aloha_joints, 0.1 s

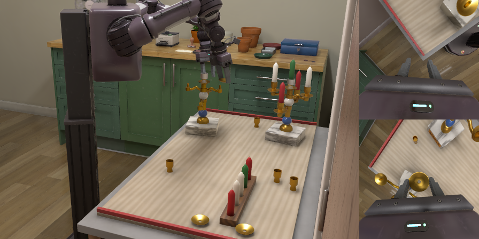R joints 115 1 -111 88 -66 12 -17, 506 77 271, 24 7 -97, 27 -96 0, 53. L joints 113 65 -127 82 -67 23 -143, 516 419 199, 8 -23 -97, -94 -33 0, 44. Torso joints 758. Base. Camera 31 -1648 729, 15 93 -34, 99 -16 1
[1.972, 1.137, -2.214, 1.428, -1.169, 0.396, -2.500, 0.40, 2.010, 0.012, -1.934, 1.537, -1.146, 0.203, -0.292, 0.48, 0.758, 0.000, 0.000, 0.000]

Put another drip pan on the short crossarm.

[1.972, 1.136, -2.213, 1.429, -1.169, 0.395, -2.498, 0.40, 1.996, -0.045, -1.925, 1.513, -1.134, 0.200, -0.313, 0.41, 0.758, 0.000, 0.000, 0.000]
